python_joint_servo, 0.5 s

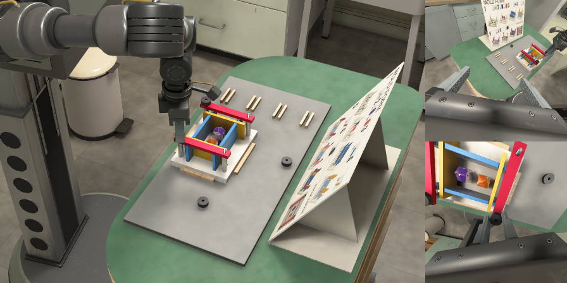R joints 111 14 -126 129 -54 -2 -3, 391 -142 105, 0 0 -100, 35 -94 0, 25. L joints 50 74 -25 111 -67 21 -107, 510 370 295, 43 -68 -59, -85 -53 0, 110. Torso joints 808. Base. Camera 821 -1314 1246, -21 70 -68, 96 28 -1
right.servo_j([1.929, 0.251, -2.192, 2.249, -0.945, -0.031, -0.057])
right.gripper.move(0.025)
left.servo_j([0.864, 1.296, -0.434, 1.934, -1.169, 0.367, -1.874])
left.gripper.move(0.110)
torso.move(0.808)
base.move(0.000, 0.000, 0.000)

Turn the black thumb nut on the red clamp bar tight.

right.servo_j([1.919, 0.256, -2.178, 2.246, -0.963, -0.035, 1.098])
right.gripper.move(0.020)
left.servo_j([0.864, 1.295, -0.435, 1.932, -1.169, 0.366, -1.876])
